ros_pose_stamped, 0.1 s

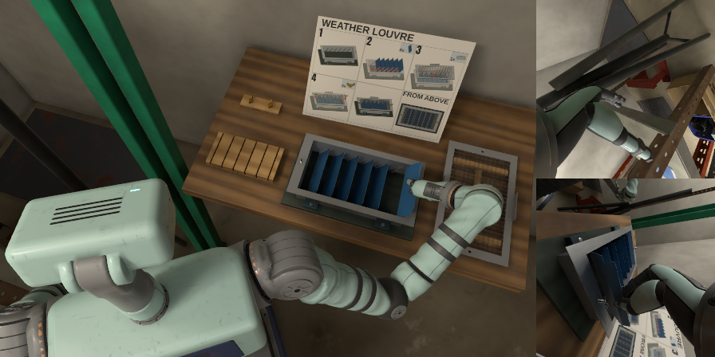R 188 -636 974, 52 -24 -82, 53 84 9, 0, tips 14 33 104, 18 41 105, 4 42 105. L 342 206 738, -46 74 -49, -87 -27 40, 81, tips 13 10 103, 18 -89 104, 3 -90 105. Base. Camera -167 -179 1968, 44 -9 -89, -28 -96 -5
right_pose: {position: {x: 0.1883, y: -0.6359, z: 0.9744}, orientation: {x: 0.276, y: 0.913, z: -0.041, w: 0.296}}
right_gripper: {position: 0.0000}
right_thumb: {thumb_x: 0.0135, thumb_y: 0.0330, thumb_z: 0.1039}
right_index: {index_x: 0.0175, index_y: 0.0411, index_z: 0.1051}
right_middle: {middle_x: 0.0039, middle_y: 0.0421, middle_z: 0.1047}
left_pose: {position: {x: 0.3417, y: 0.2061, z: 0.7380}, orientation: {x: -0.631, y: 0.588, z: 0.487, w: 0.134}}
left_gripper: {position: 0.0806}
left_thumb: {thumb_x: 0.0127, thumb_y: 0.0103, thumb_z: 0.1033}
left_index: {index_x: 0.0178, index_y: -0.0890, index_z: 0.1043}
left_middle: {middle_x: 0.0034, middle_y: -0.0895, middle_z: 0.1052}
base: {forward: 0.0000, left: 0.0000, turn_left: 0.000}

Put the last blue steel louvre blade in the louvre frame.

right_pose: {position: {x: 0.1904, y: -0.6321, z: 0.9686}, orientation: {x: 0.277, y: 0.914, z: -0.042, w: 0.295}}
right_thumb: {thumb_x: 0.0168, thumb_y: 0.0611, thumb_z: 0.0883}
right_index: {index_x: 0.0153, index_y: 0.0207, index_z: 0.0940}
right_middle: {middle_x: 0.0046, middle_y: 0.0326, middle_z: 0.0990}
left_pose: {position: {x: 0.3420, y: 0.2062, z: 0.7381}, orientation: {x: -0.631, y: 0.588, z: 0.487, w: 0.134}}
left_thumb: {thumb_x: 0.0127, thumb_y: 0.0102, thumb_z: 0.1033}
left_middle: {middle_x: 0.0034, middle_y: -0.0894, middle_z: 0.1053}
base: {forward: 0.0001, left: 0.0001, turn_left: 0.000}
